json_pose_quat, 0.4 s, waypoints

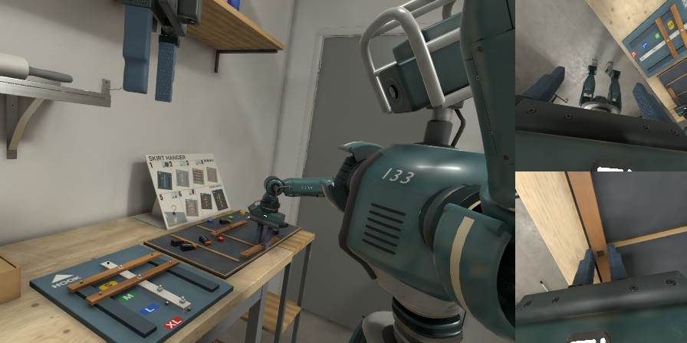R 218 -505 28, 6 1 -100, 82 -57 4, 22. L 467 112 454, 0 0 -100, 0 -100 0, 110. Base. Camera 375 473 425, -11 -98 -15, -99 9 13
{"right": {"position": [0.218, -0.505, 0.028], "rotation": [0.010, 0.886, 0.463, 0.028], "gripper": 0.022}, "left": {"position": [0.467, 0.112, 0.454], "rotation": [0.000, 1.000, 0.001, 0.000], "gripper": 0.110}, "base": [0.000, 0.000, 0.000]}

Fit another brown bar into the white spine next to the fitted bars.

{"right": {"position": [0.218, -0.505, 0.040], "rotation": [0.011, 0.886, 0.462, 0.029], "gripper": 0.012}}
